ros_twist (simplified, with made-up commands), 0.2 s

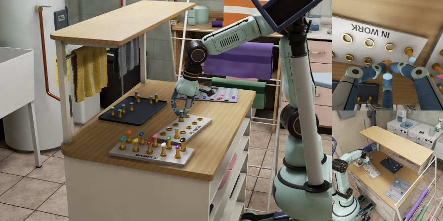R 404 120 942, 21 0 -98, 45 89 9, 7, tips 0 -11 145, 10 6 145, -10 6 144. Base. Camera -60 1735 1600, 29 -89 -36, -95 -31 0

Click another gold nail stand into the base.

twist: {linear: {x: -0.034, y: 0.016, z: -0.004}, angular: {x: 0.00, y: 0.00, z: 0.00}}
gripper: {position: 0.000}
thumb: {thumb_x: 0.000, thumb_y: 0.000, thumb_z: 0.000}
index: {index_x: 0.000, index_y: 0.000, index_z: 0.000}
middle: {middle_x: 0.000, middle_y: 0.000, middle_z: 0.000}
cmd_vel: {linear: {x: 0.000, y: 0.000}, angular: {z: 0.00}}
